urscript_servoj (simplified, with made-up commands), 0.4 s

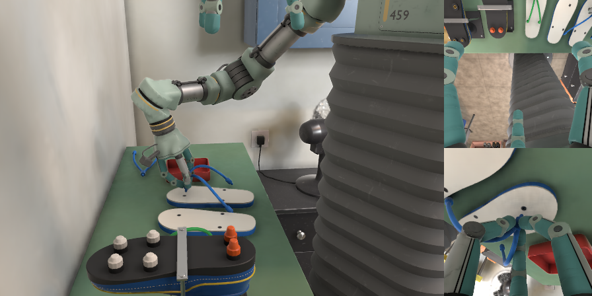R joints 13 43 -12 88 105 -136 160, 348 -417 835, -27 13 -95, -18 -98 -9, 8, tips 0 -12 146, 9 4 145, -9 8 146. L joints 110 1 -90 85 -107 113 -43, 446 -81 1241, 0 0 -100, 0 -100 0, 142, tips 0 82 147, 71 -41 147, -71 -41 147. Torso joints 507. Base. Camera 774 336 1257, -55 -76 -36, -81 59 0
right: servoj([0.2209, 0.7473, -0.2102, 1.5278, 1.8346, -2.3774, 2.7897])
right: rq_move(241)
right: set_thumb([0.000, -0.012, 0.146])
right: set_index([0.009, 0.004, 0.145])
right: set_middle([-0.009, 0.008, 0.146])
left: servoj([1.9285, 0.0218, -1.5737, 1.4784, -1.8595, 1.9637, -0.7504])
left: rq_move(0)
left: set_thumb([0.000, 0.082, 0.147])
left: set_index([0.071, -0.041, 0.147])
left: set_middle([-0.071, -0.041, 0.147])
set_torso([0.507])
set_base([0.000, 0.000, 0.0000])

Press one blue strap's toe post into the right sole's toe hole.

right: servoj([0.3274, 0.7542, -0.2997, 1.3401, 1.9370, -2.3686, 2.7062])
right: rq_move(255)
right: set_thumb([0.000, 0.000, 0.140])
right: set_index([-0.005, -0.003, 0.136])
right: set_middle([0.007, -0.004, 0.136])
left: servoj([1.9277, 0.0220, -1.5738, 1.4793, -1.8600, 1.9630, -0.7495])
set_base([0.000, 0.000, -0.0002])
